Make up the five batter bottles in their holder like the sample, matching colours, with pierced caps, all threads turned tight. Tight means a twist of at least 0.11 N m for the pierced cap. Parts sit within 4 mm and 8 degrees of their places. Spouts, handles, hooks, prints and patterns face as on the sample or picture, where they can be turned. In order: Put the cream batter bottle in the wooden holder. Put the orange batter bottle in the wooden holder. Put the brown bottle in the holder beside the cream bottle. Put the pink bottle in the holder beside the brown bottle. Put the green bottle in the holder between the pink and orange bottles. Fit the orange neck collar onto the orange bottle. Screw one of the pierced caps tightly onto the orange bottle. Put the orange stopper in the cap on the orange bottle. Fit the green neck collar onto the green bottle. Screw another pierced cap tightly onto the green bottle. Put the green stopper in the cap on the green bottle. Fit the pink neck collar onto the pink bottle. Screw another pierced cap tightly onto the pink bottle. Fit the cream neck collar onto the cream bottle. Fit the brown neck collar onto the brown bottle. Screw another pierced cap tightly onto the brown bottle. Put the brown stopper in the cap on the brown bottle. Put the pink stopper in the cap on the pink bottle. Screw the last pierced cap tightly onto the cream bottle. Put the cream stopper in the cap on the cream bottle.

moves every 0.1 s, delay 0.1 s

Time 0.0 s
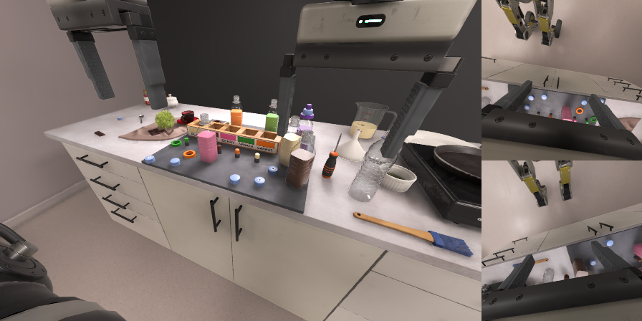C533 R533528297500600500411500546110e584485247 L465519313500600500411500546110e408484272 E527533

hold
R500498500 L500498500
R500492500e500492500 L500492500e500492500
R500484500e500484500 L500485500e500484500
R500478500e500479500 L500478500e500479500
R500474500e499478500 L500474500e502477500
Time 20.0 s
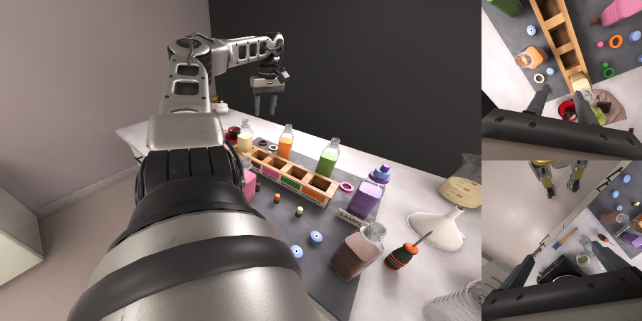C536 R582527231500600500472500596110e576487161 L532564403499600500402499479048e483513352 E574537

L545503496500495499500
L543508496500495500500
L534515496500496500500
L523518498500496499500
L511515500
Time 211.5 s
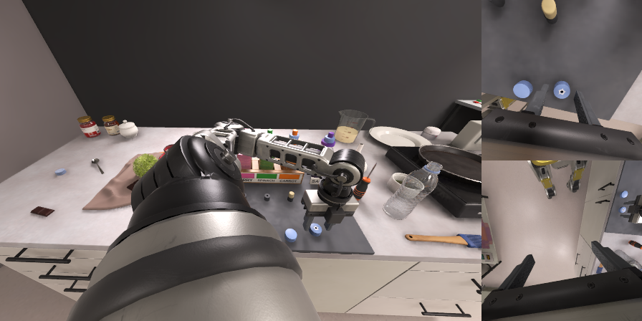C536 R582527231500600500472500596110e576487161 L558614315500600500600500500050e496561352 E574537

L500507500
L500503500
hold
hold
L500500500500499500460
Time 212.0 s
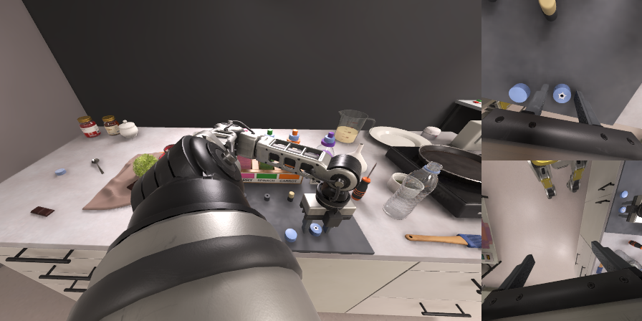C536 R582527231500600500472500596110e576487161 L558616315500600500600500500050e496562352 E574537

L500500500500499500460
L500500500500500500460
L500500500500500500490
L500498500500500500490
L500491500500498500490
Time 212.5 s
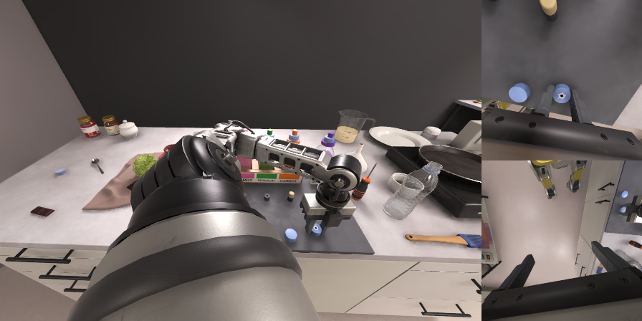C536 R582527231500600500472500596110e576487161 L558615315500600500600500501031e496562352 E574537

L499482501500495500500
L495468504500490500500
L490456507500485500500
L482453512500483500500
L475457517500482500500
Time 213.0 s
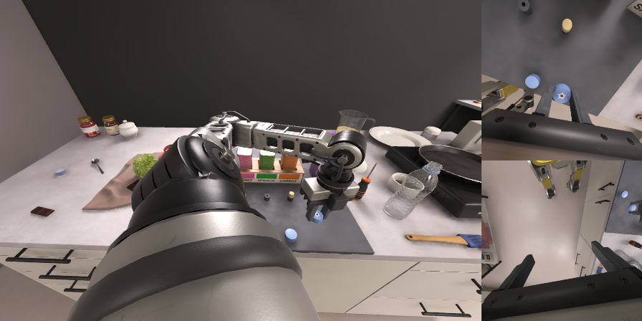C536 R582527231500600500472500596110e576487161 L554597318501600500598499522031e492553354 E574537

L467463522500481500500
L462469525499481500500
L459475527499481500500
L458479529500481501500e441439474
L456481530500482501500e445450465
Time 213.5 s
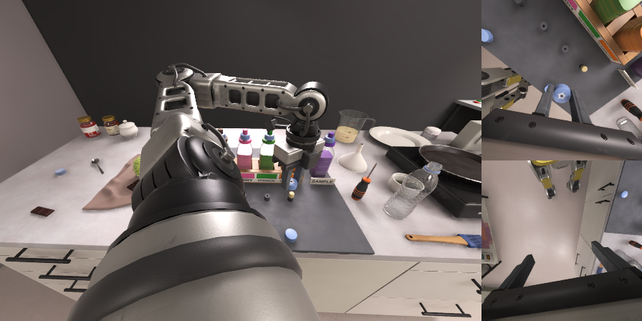C536 R582527231500600500472500596110e577487161 L534581332501600500584499554031e464523349 E574537

L456482531500482500500e450461460
L456482531500481500500e457471459
L456482530500481501500e463480461
L456482531501481501500e470487464
L456483531501481501500
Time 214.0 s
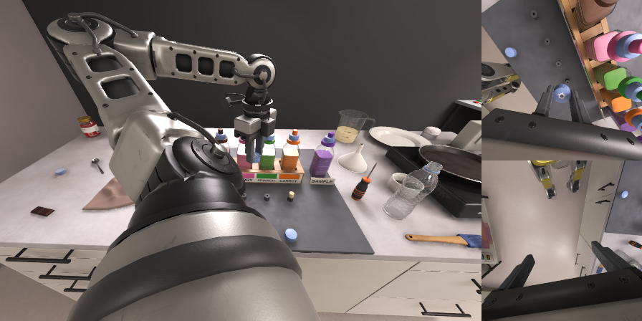C536 R582527231500600500472500596110e576487161 L510571348501600500560499580031e441508328 E574537

L456483530500481501500
L456482530500481500500e482507480
L456482530500482500500e482519487
L456484530500482501500e487517492
L455486531500481501500e493507493
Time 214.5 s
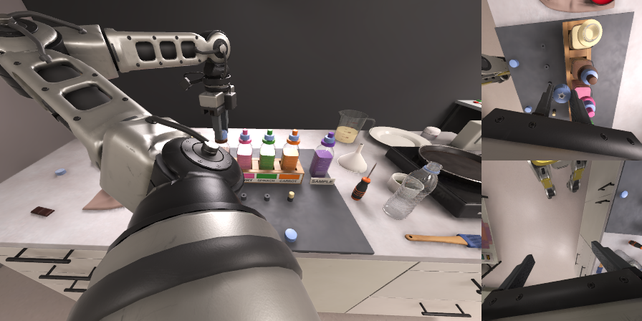C536 R582527231500600500472500596110e577487161 L486562364501600500529500596031e431512317 E574537

L456489530501481501500e497500494
L461498526501483501500
L469507522501486501500
L481511514500491501500
L493510506500495500500
